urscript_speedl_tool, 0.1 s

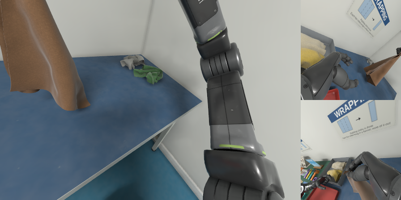R -211 -18 259, -67 47 -57, -65 0 76, 0, tips 13 39 125, 24 47 125, 6 51 126, -10 43 56, -22 41 51. L -430 167 47, 79 26 56, 58 0 -81, 56, tips 15 -12 124, 24 -83 125, 6 -82 125, -10 -40 66, -21 -39 60. Base. Head -42 26. Camera 1118, 17 66 73, 97 -25 0

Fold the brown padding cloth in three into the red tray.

speedl(in_tool([-0.003, -0.001, -0.005, 0.00, 0.00, 0.00]), a=5) # right
rq_move(255) # right
set_thumb([0.000, 0.000, 0.000]) # right
set_index([0.000, 0.000, 0.000]) # right
set_middle([0.000, 0.000, 0.000]) # right
set_ring([0.000, 0.000, 0.000]) # right
set_little([0.000, 0.000, 0.000]) # right
speedl(in_tool([0.000, 0.000, 0.000, 0.00, 0.00, 0.00]), a=5) # left
rq_move(107) # left
set_thumb([0.000, 0.000, 0.000]) # left
set_index([0.000, 0.000, 0.000]) # left
set_middle([0.000, 0.000, 0.000]) # left
set_ring([0.000, 0.000, 0.000]) # left
set_little([0.000, 0.000, 0.000]) # left
set_base([0.000, 0.000, 0.00])
set_head([0.00, 0.00])
